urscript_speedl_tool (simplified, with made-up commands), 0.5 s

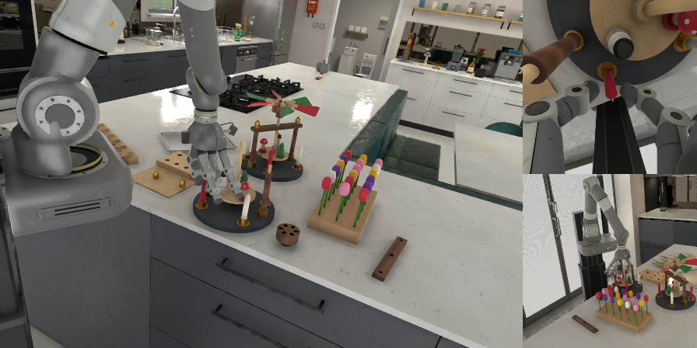R -94 475 905, 5 100 -4, 61 -6 -79, 25, tips 0 -26 176, 30 125 157, 0 23 178, -30 123 159. Base. Camera 569, 6 43 90, 99 -14 0

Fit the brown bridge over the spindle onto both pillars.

speedl(in_tool([0.002, 0.004, -0.083, 0.00, 0.00, 0.00]), a=5)
rq_move(211)
set_thumb([0.000, 0.000, 0.000])
set_index([0.000, 0.000, 0.000])
set_middle([0.000, 0.000, 0.000])
set_ring([0.000, 0.000, 0.000])
set_base([0.000, 0.000, 0.000])
